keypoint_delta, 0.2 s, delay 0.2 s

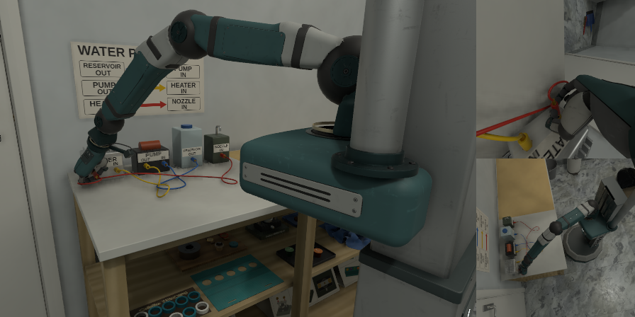R -450 311 936, -13 64 76, -73 46 -51, 3, tips 17 34 107, 20 58 109, 7 45 62. Base. Camera 338, 0 25 97, 100 -2 0

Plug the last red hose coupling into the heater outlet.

R496500507496502497503498502t501510495i501489495m500500499 B500500500
